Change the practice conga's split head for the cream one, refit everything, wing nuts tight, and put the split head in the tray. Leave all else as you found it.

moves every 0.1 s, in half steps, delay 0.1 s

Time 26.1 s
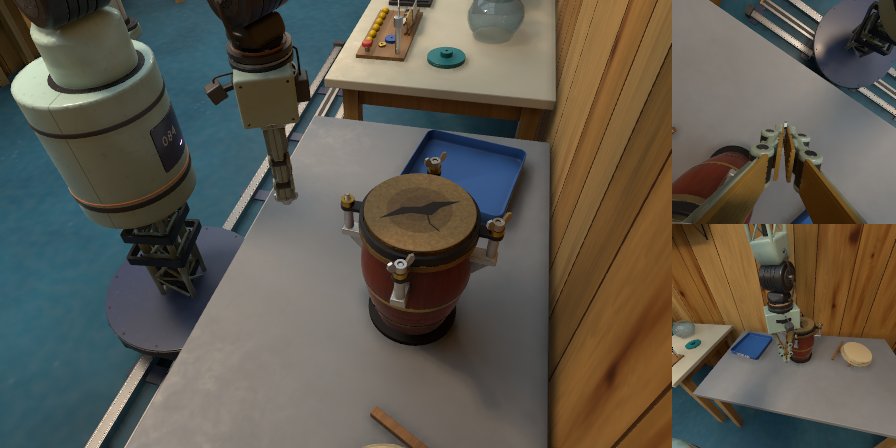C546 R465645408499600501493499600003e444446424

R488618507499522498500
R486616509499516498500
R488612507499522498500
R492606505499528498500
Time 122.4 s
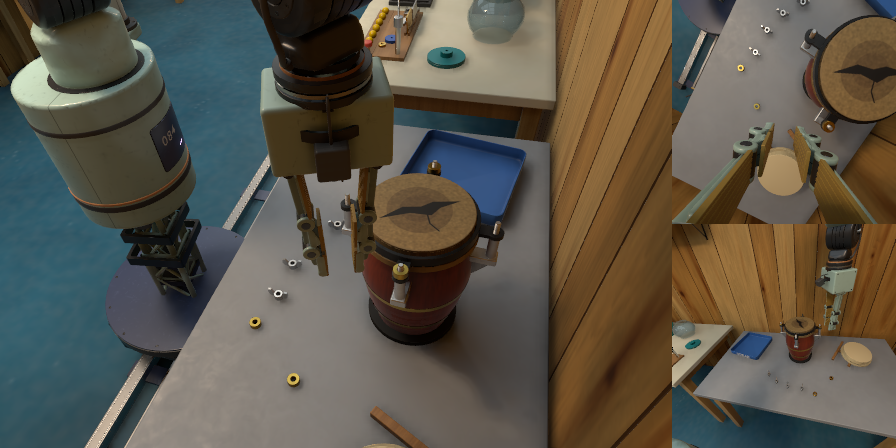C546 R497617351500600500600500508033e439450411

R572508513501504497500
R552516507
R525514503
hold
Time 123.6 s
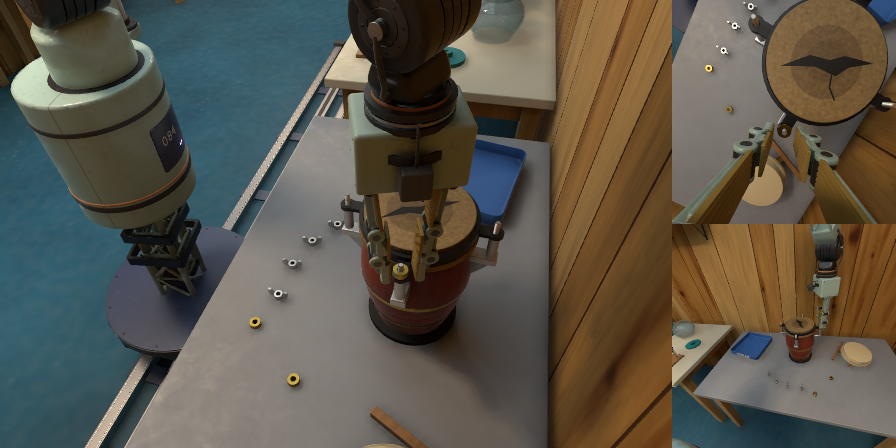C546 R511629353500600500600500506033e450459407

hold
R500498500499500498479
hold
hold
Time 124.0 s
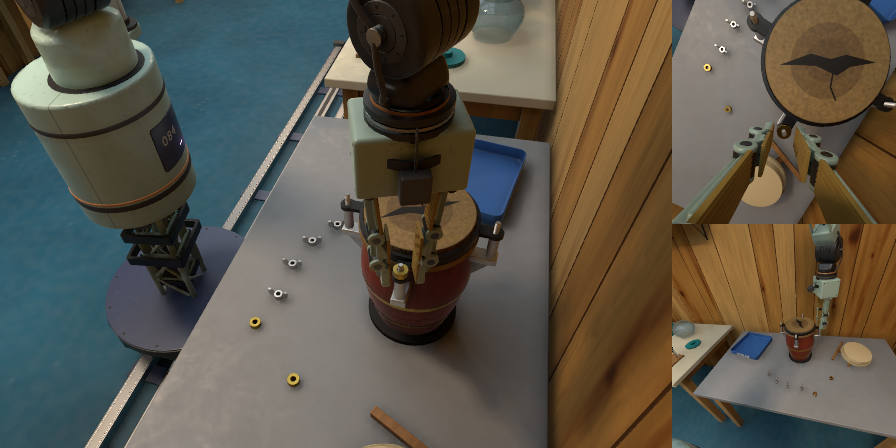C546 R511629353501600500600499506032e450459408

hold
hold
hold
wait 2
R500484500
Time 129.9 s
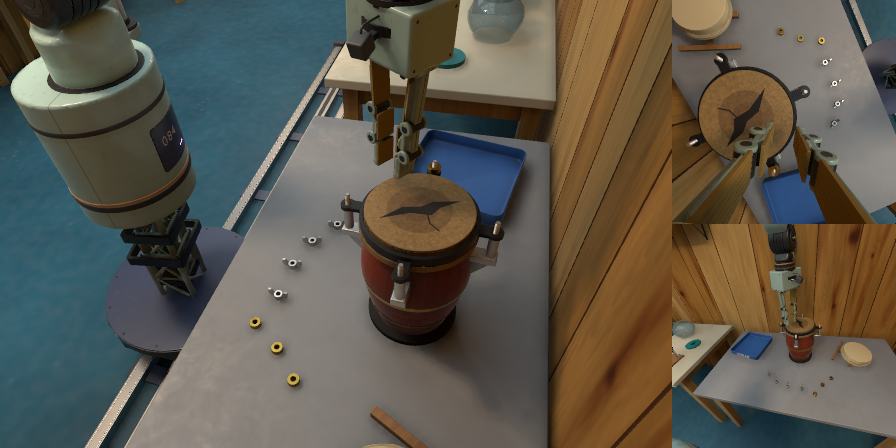C546 R520617402498600499433499574033e450444438

R580502556504480495500
R562510541504484495500
R543518527502488496500
R520512513
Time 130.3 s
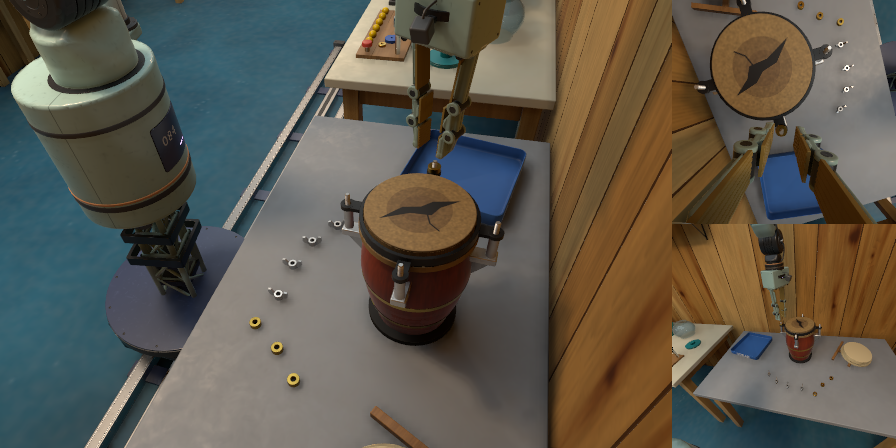C546 R531619410498600500426499567033e458448443

hold
hold
R500500500
R500506500
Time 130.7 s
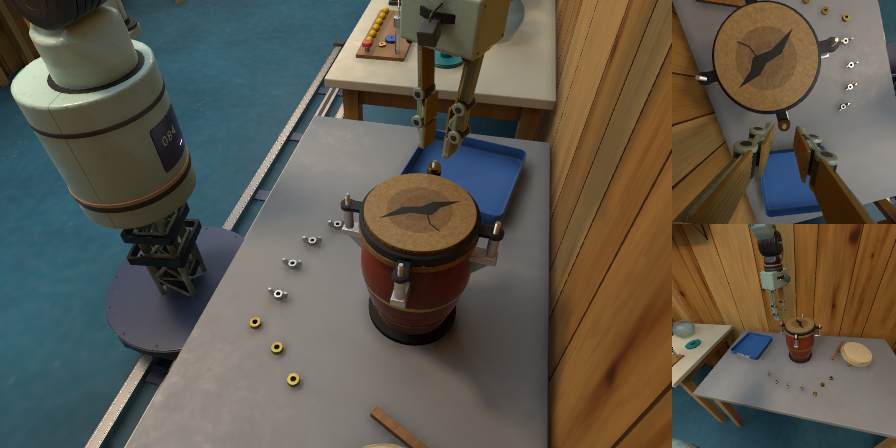C546 R531619411500600500425500567033e458448443

R500526500
R500548500
R502552499
R500538500
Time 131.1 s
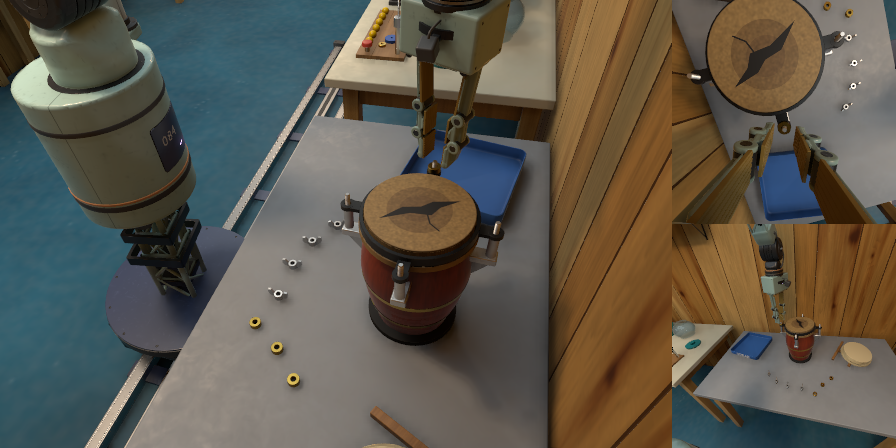C546 R531627410499600501426499567033e462452441

R498518501
R500506500
hold
R500498500499500498479
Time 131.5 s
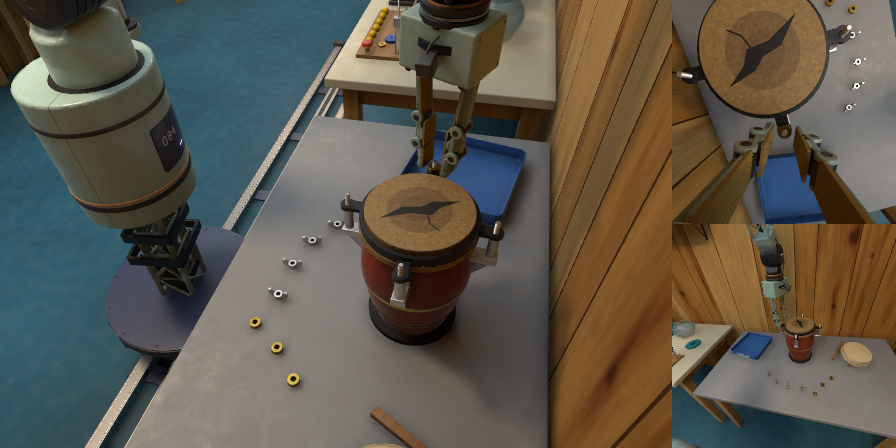C546 R531629410500600500426499567033e463453440

hold
R498500501500500500500
hold
hold
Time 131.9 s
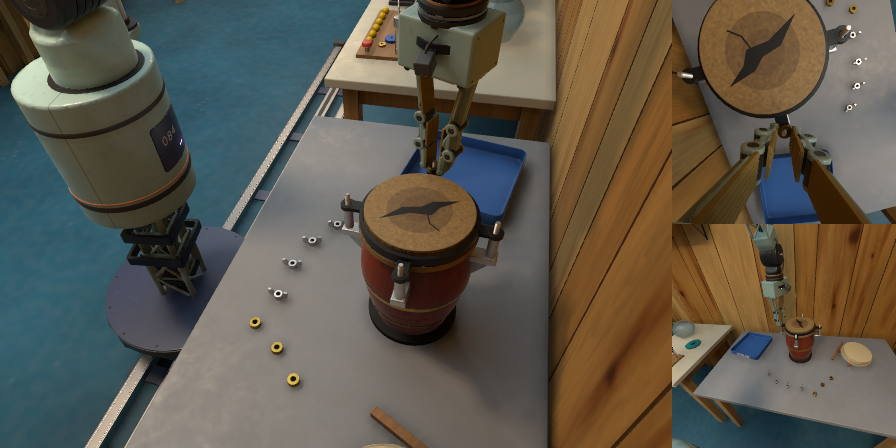C546 R531629411500600500426500567019e463453440

hold
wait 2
R502482499
R502464499
R500444500
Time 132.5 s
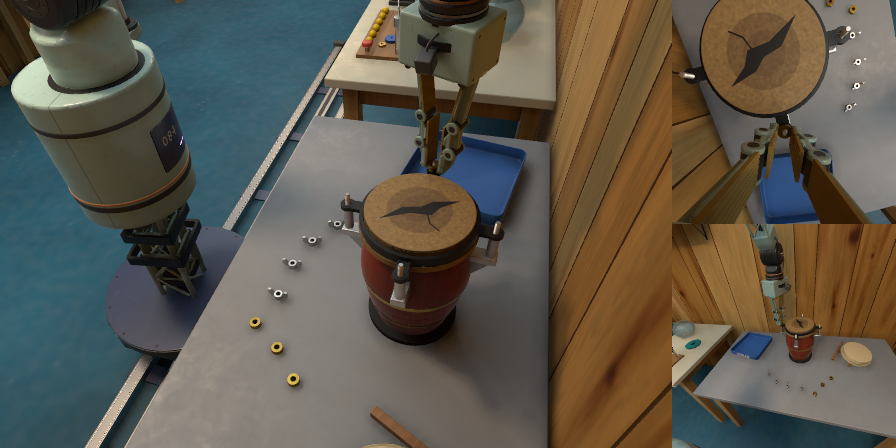C546 R531626410500600500426500567019e461451441

R496442505
R480450532501506502500
R460468563500512500500
R443494593500518500500
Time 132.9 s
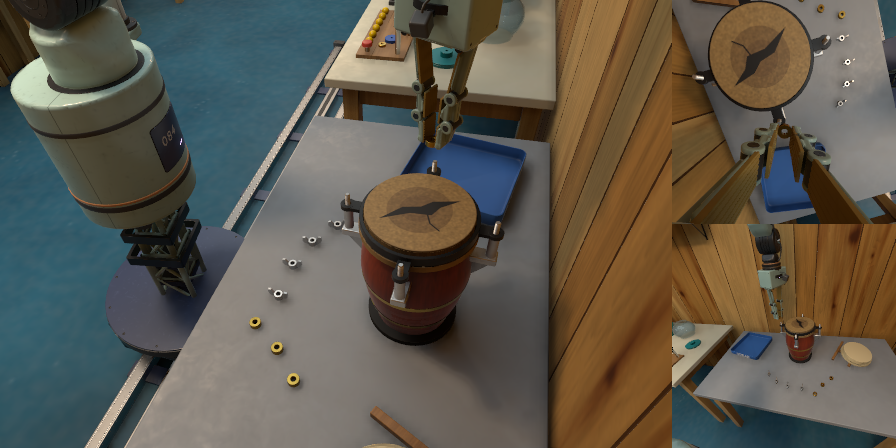C546 R527616416501600500428500570019e454444447

R433516607501522502500
R438550601502522503500
R446582584504522502500
R464612559504524502500
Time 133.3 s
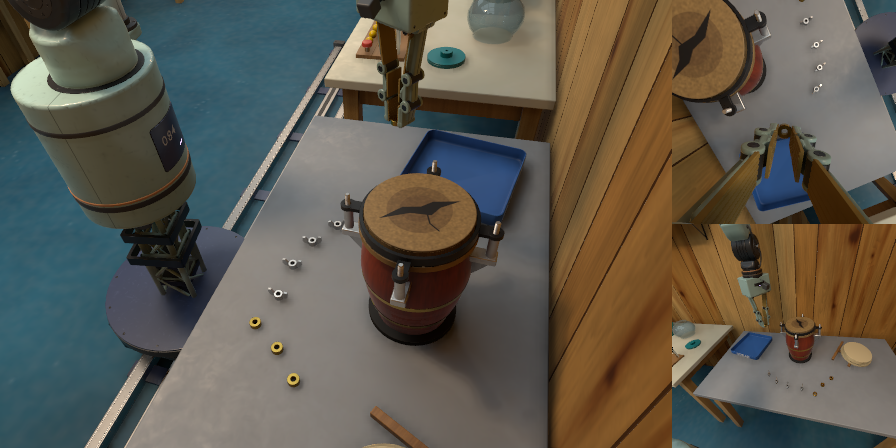C546 R515625437501600498440502580019e453441457

R474628540504524502500
R484634527504524502500
R485634521503524501500
R488634519501522497500
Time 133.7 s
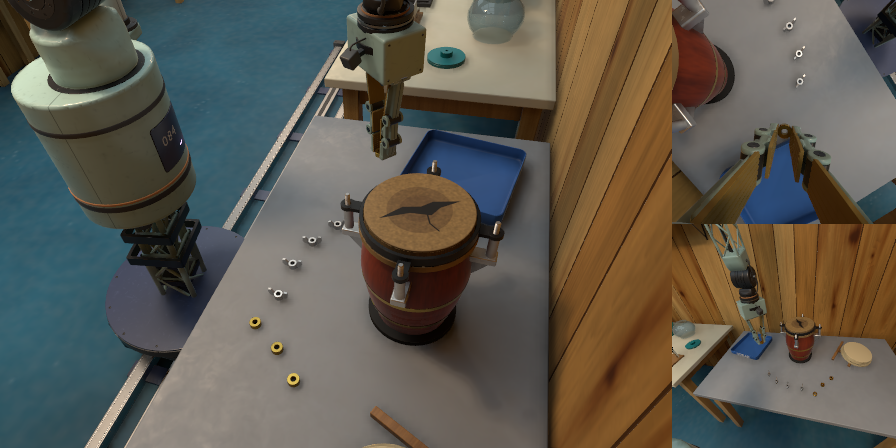C546 R510652443499600500455499589019e472456454

R490634518501522497500
R491624515501522497500
R492612510499520498500
R494594506499512498500
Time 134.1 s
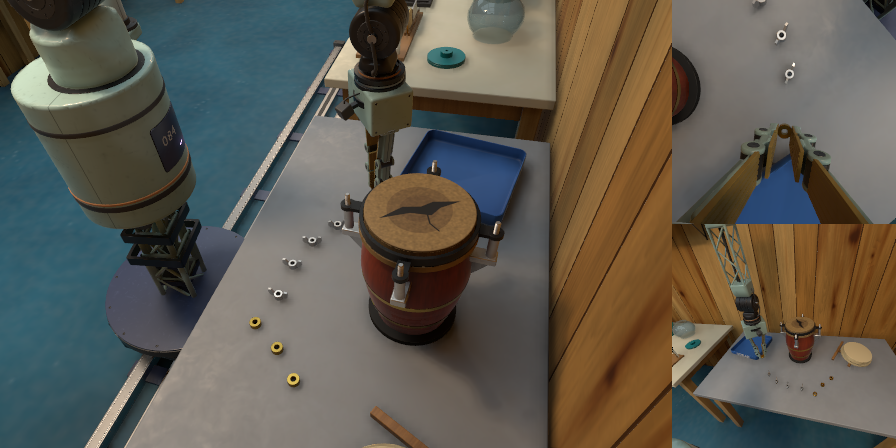C546 R508678446499600500470499595019e490477451

R498574504
R498548501
R500530500
R500518500
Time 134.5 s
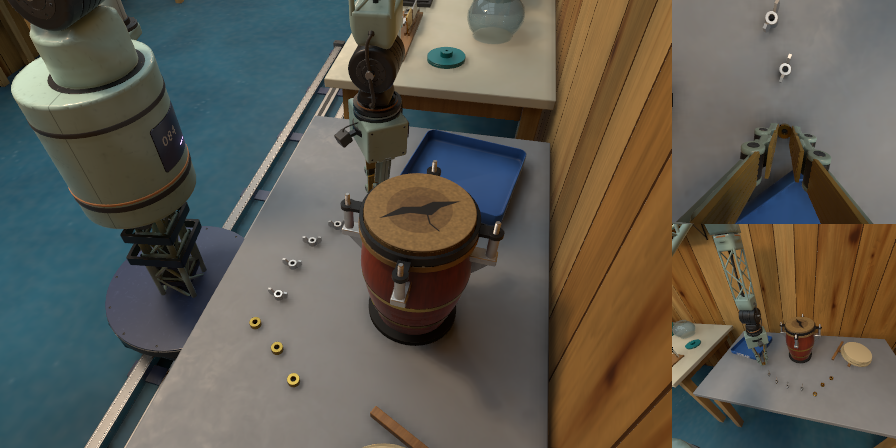C546 R508690447500600500471500596019e497488450

R500510500
hold
hold
R500502500500500500513
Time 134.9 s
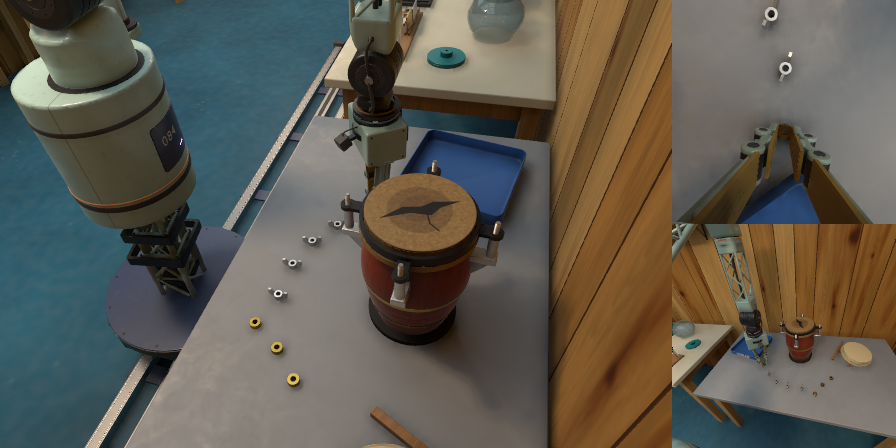C546 R508691447500600500471500596019e498489449

hold
hold
hold
hold
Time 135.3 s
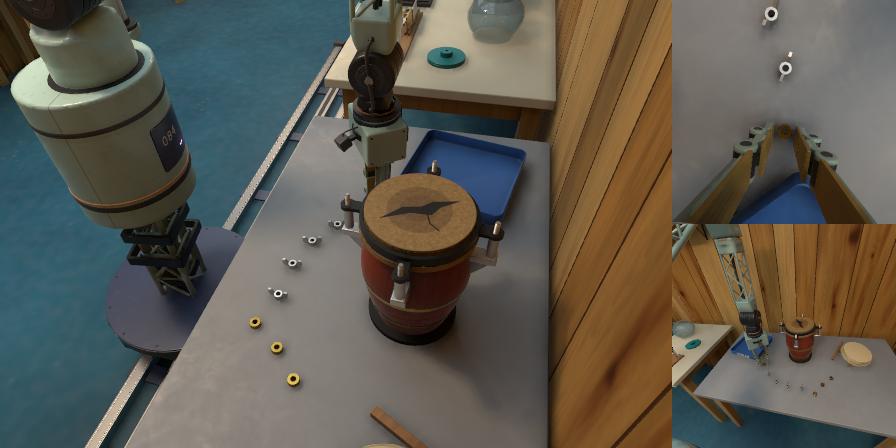C546 R508691447500600500471500596033e498489449

hold
R500470500
R500440500
R500406500500510500540
R502386499500526500540
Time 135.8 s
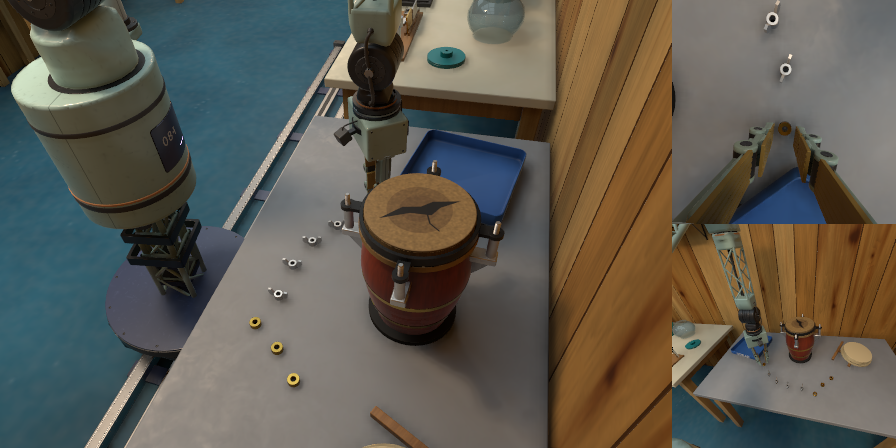C546 R508683447501600500472500596033e492479451

R500368500501536502540
R498358501501542502540
R503360501501544502540
R500358500501544502540
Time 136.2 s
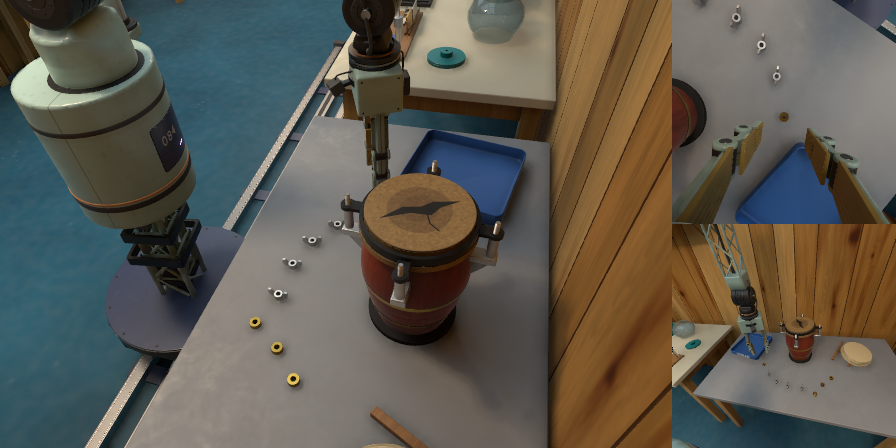C546 R508656447501600500498500600083e471455456

R504362491501542502540
R506366475502542503540
R512384445502544503540
R520412409501544502540
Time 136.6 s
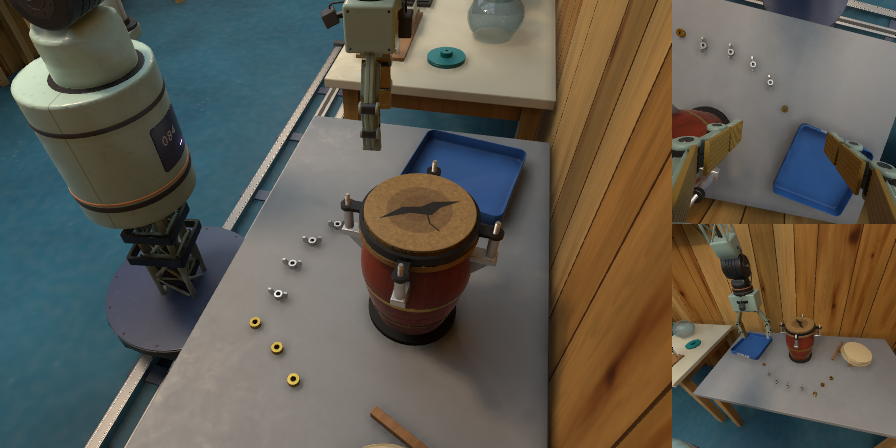C546 R509624442501600500532500595147e450438459

R527446381501544502528
R530474365499544503500
R532494359499544503500
R532502356498542501500
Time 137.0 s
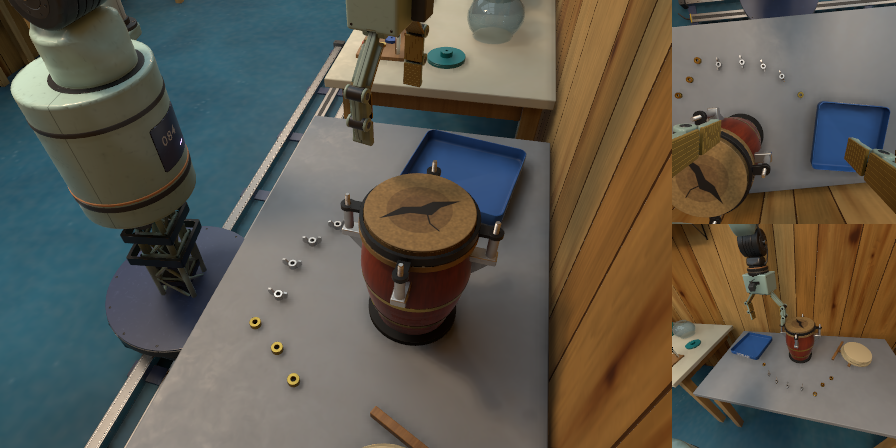C546 R514617420500600501557499582175e448440446

R531502358497542499500
R530502360494542499500
R528504369494540499500
R523504383494536499500
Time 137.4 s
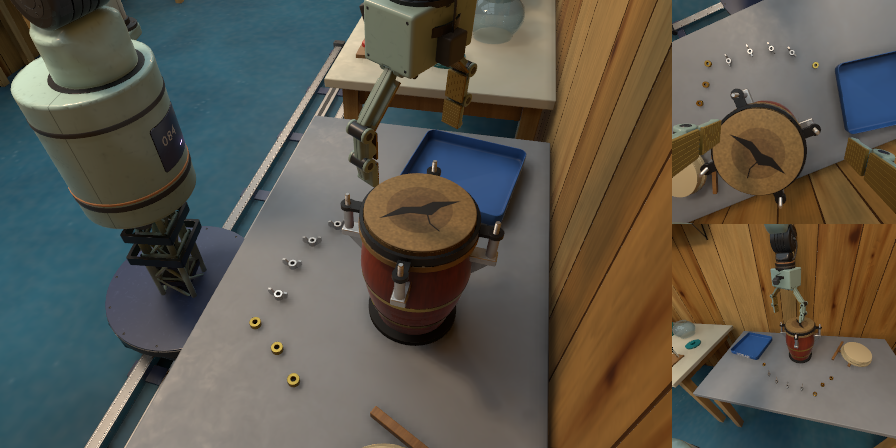C546 R520617392500600502579499562175e451448430

R519514410494530499500
R513528442494524499500
R506532468496514500500
R503520486494506499500
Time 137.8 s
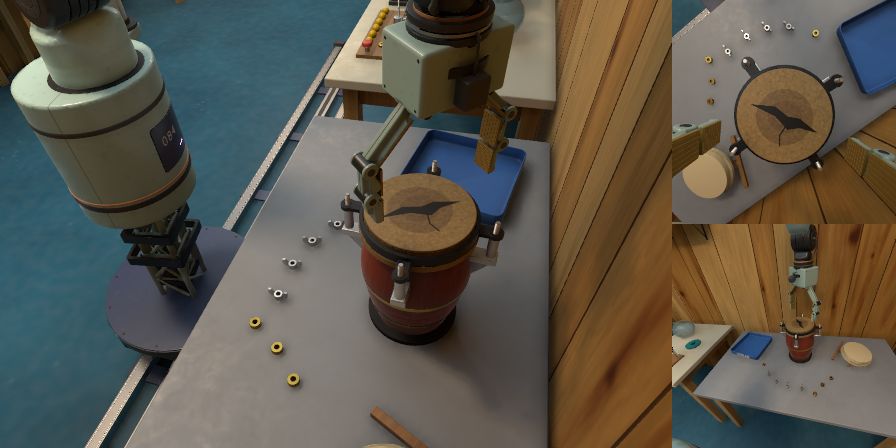C546 R524620376500600502590499544175e454454422

hold
hold
hold
R500500500500500500500
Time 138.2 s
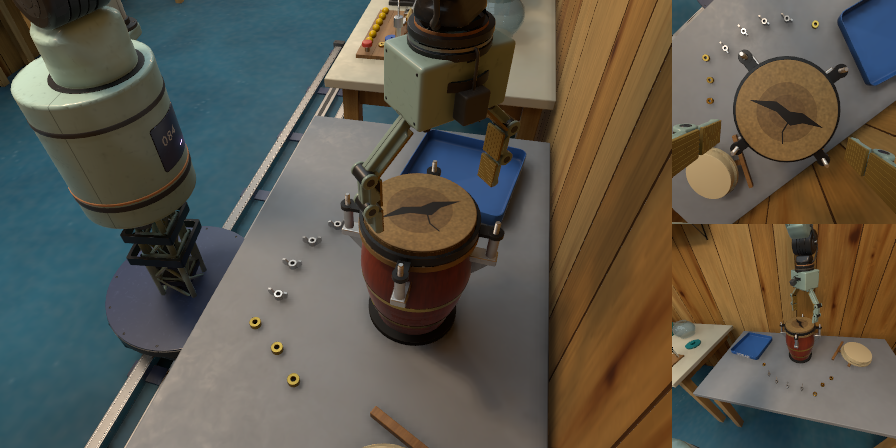C546 R524621375500600500590500543175e454454422

R502504496
R509524485
R514548474
R511560476
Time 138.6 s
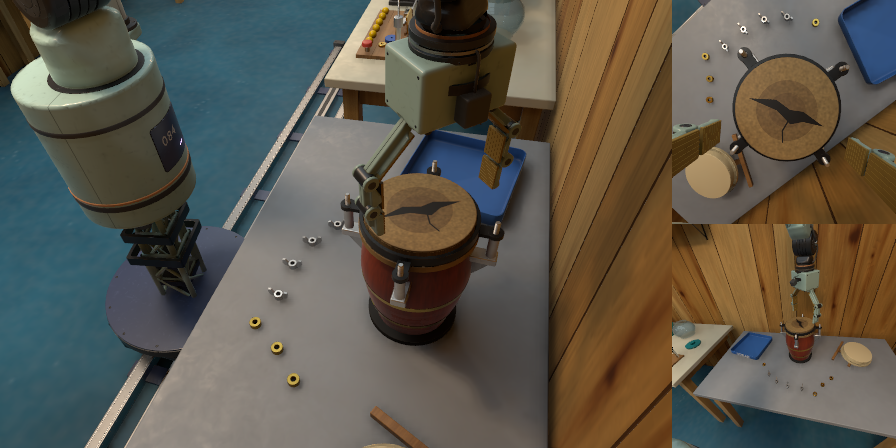C546 R525624373500600500590500543175e457458420

R506556487
R502544496
R502532499
R499516498
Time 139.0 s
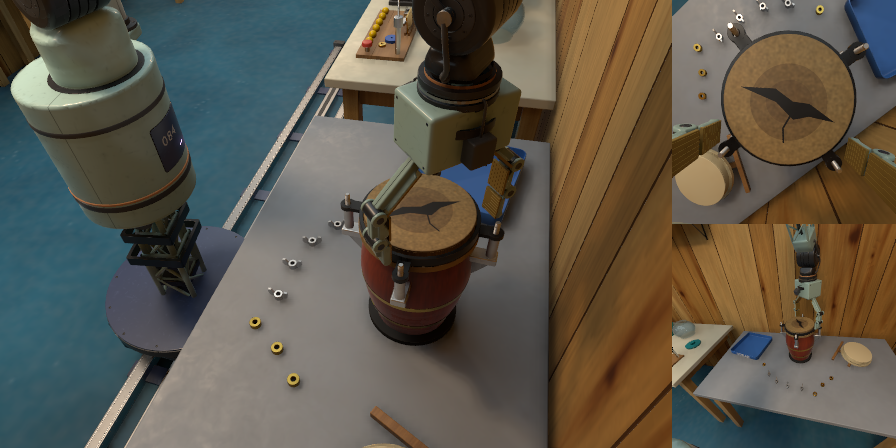C546 R526636370500600500590500543175e462464416

hold
hold
R500500500500500500474
hold
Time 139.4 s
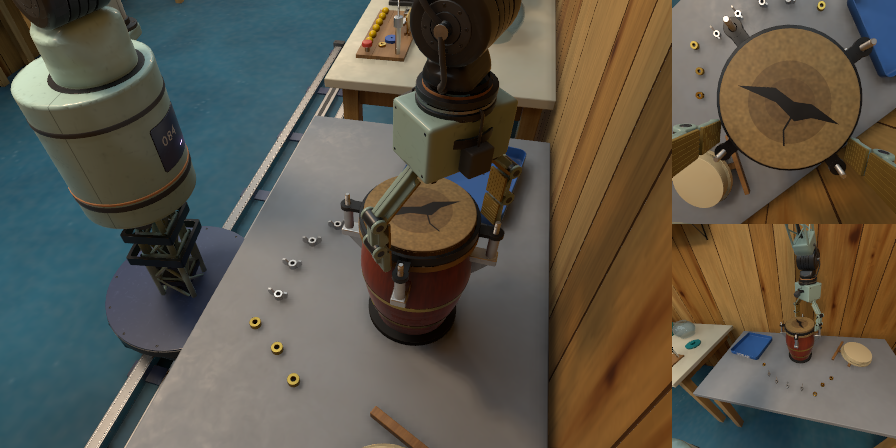C546 R526636370500600500590500543175e462464416

hold
hold
hold
hold
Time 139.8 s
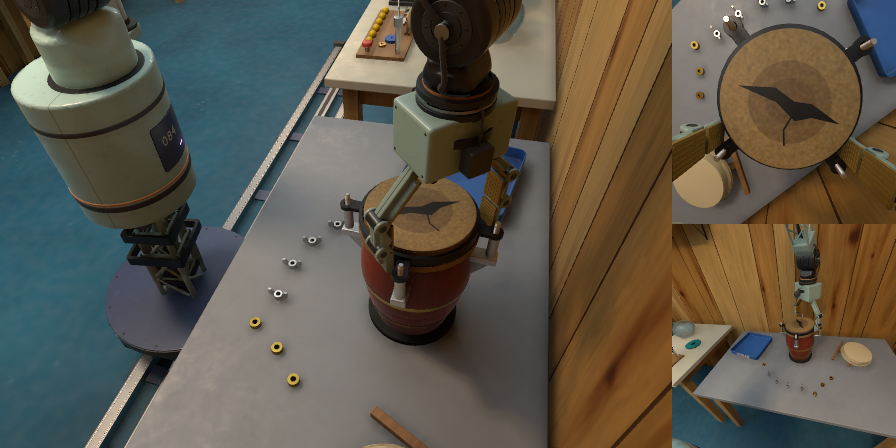C546 R526636370500600500590500543166e462464416

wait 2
R501488502
R501474502
R498450501
R498432501
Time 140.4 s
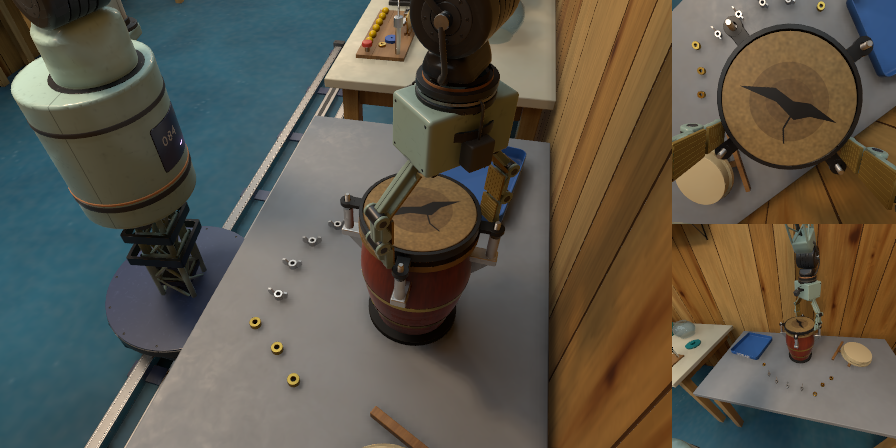C546 R526632370501600499590500543166e460461417

R500420500
R501420502
R500448500
R500480500
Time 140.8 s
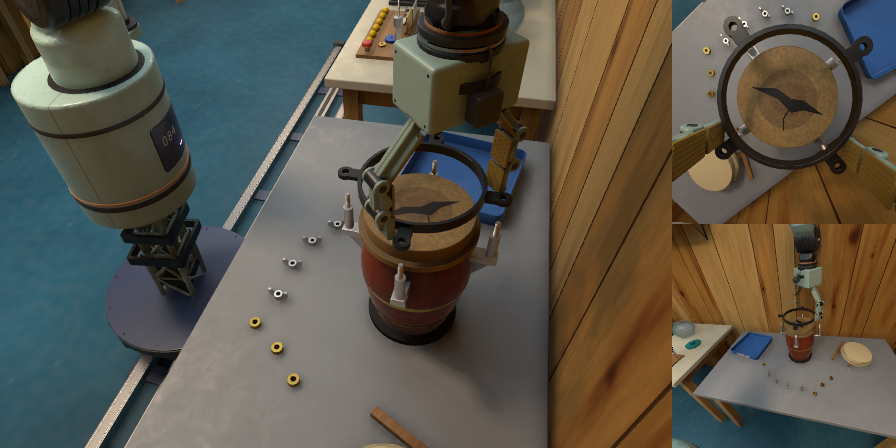C546 R526617370501600499590500543166e454454422

hold
hold
R490498532
R476500567
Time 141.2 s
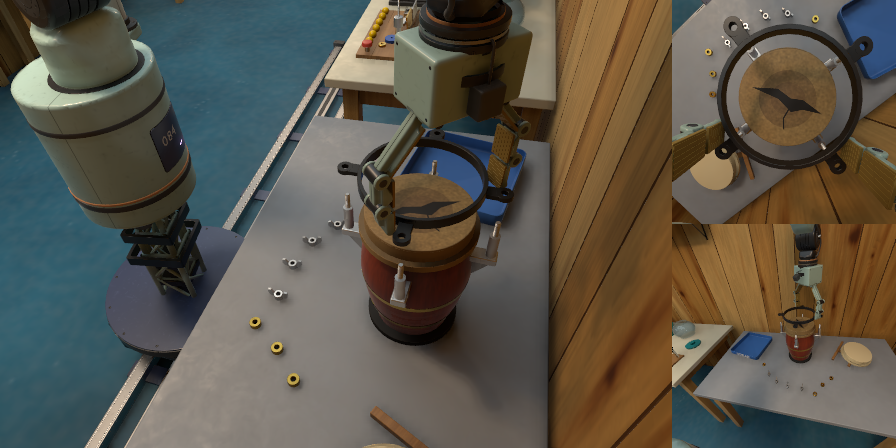C546 R526618372500600500590500543166e454453422

R466500600
R461500617
R459504626
R456502625
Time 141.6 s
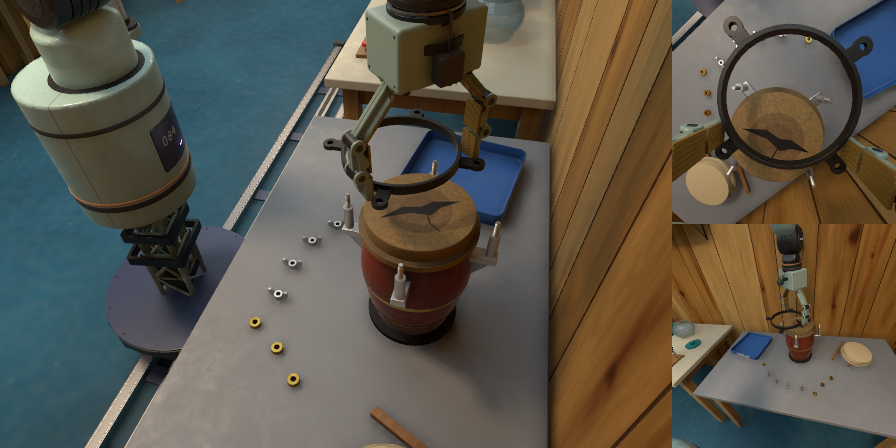C546 R518619395502600497590499543166e450445435

R458502624
R458502624
R457504627
R459504626
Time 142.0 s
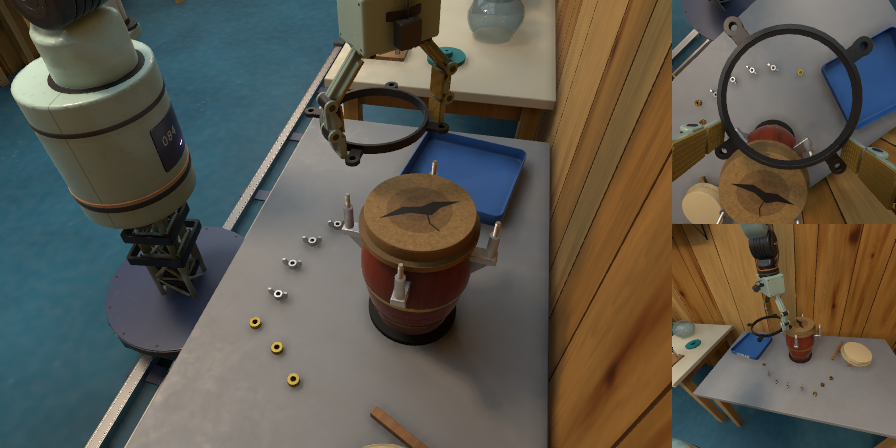C546 R509620420502600497590500543166e446438449

R459504626
R458508624
R458520621
R462540616
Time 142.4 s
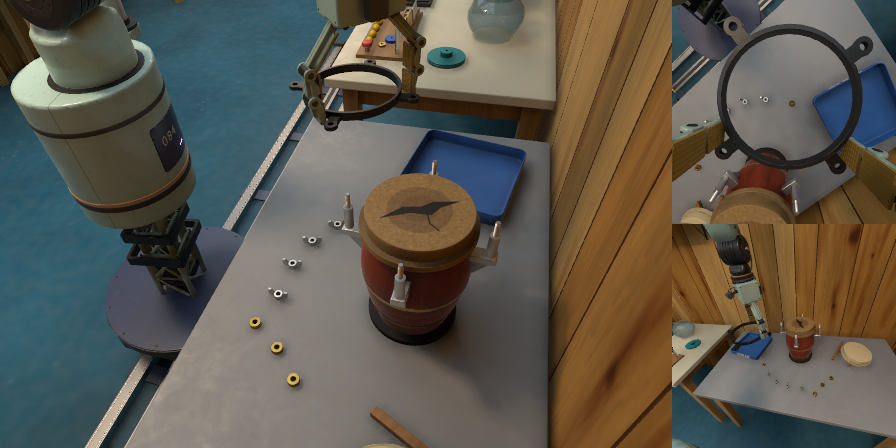C546 R501622446502600497590500543166e444434463

R466566600
R470590583
R477610562
R486618545
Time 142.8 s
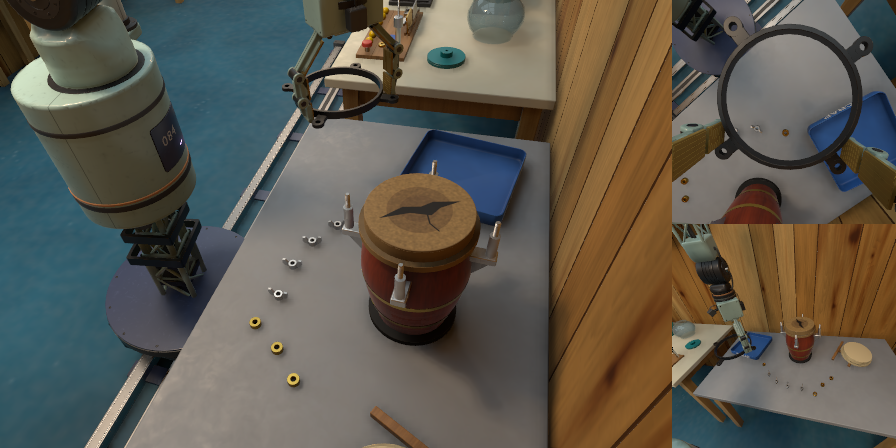C546 R494640464501600498590500543166e458442471

R490624532
R489624528
R489620528
R488618526
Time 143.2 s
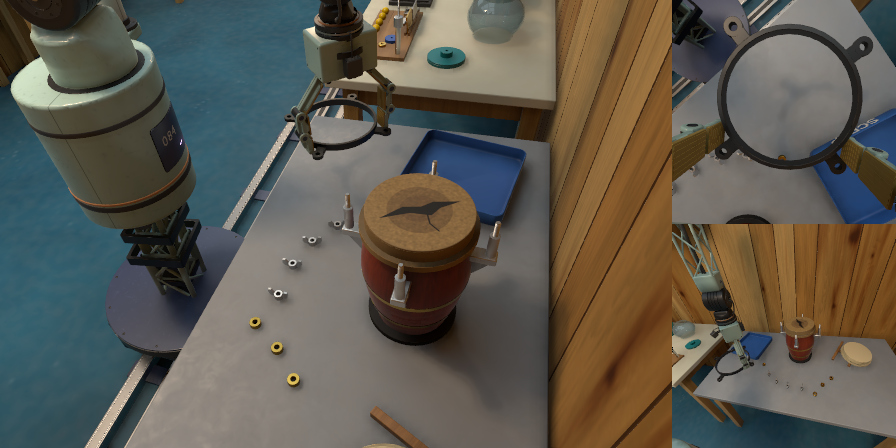C546 R492668471501600500590499543166e482463472

R491612523
R496606519
R498588511
R499572506
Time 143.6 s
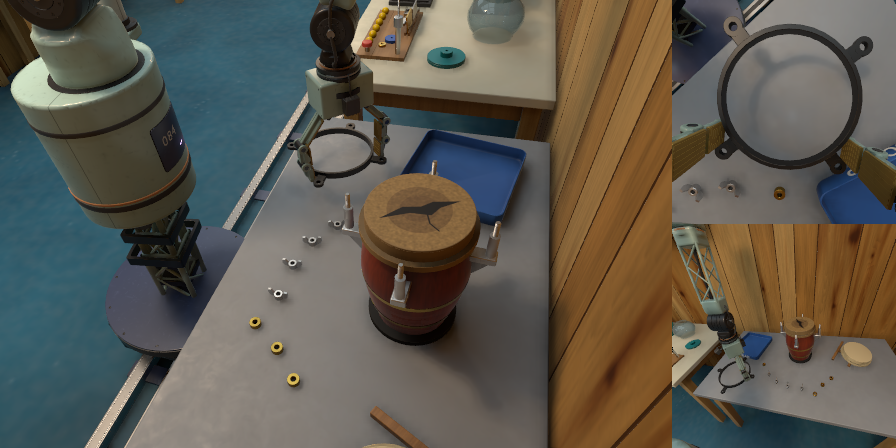C546 R491688475500600499590500543166e500485475

R498550501
R500534500
R500518500
hold
